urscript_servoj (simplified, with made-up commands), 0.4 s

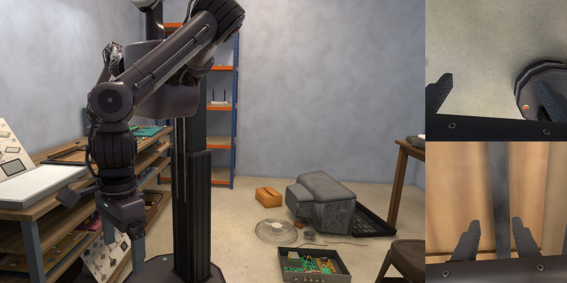R joints 42 120 -111 95 -25 17 32, 52 -644 835, 0 0 -100, -63 77 0, 40. L joints -49 122 13 95 -48 17 119, 438 455 897, 0 0 -100, 0 -100 0, 110. Torso joints 763. Base. Camera 634 899 1223, -68 -69 -23, -71 70 1
right: servoj([0.7370, 2.0926, -1.9334, 1.6586, -0.4326, 0.2988, 0.5538])
right: rq_move(162)
left: servoj([-0.8587, 2.1230, 0.2349, 1.6641, -0.8449, 0.2900, 2.0817])
left: rq_move(0)
set_torso([0.763])
set_base([0.000, 0.000, 0.0000])

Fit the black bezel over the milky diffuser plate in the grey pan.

right: servoj([0.7518, 2.0828, -2.0148, 1.6085, -0.3726, 0.3312, 0.5569])
left: servoj([-0.8612, 2.1248, 0.2361, 1.6621, -0.8441, 0.2910, 2.0821])
set_base([0.000, 0.000, -0.0001])
